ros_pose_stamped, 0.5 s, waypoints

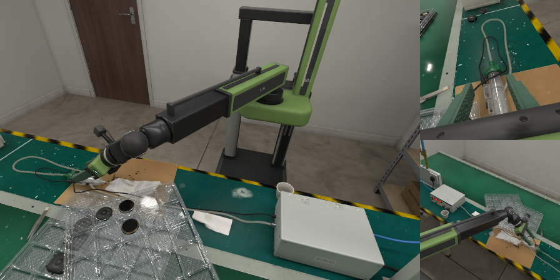R 726 -551 821, 3 -80 -60, -100 -3 0, 56. Camera 1139 -44 1346, -79 -18 -59, -25 97 4
pose: {position: {x: 0.7261, y: -0.5510, z: 0.8209}, orientation: {x: 0.643, y: -0.621, z: 0.322, w: 0.312}}
gripper: {position: 0.0563}

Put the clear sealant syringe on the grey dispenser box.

pose: {position: {x: 0.7247, y: -0.5789, z: 0.7803}, orientation: {x: 0.676, y: -0.649, z: 0.254, w: 0.239}}
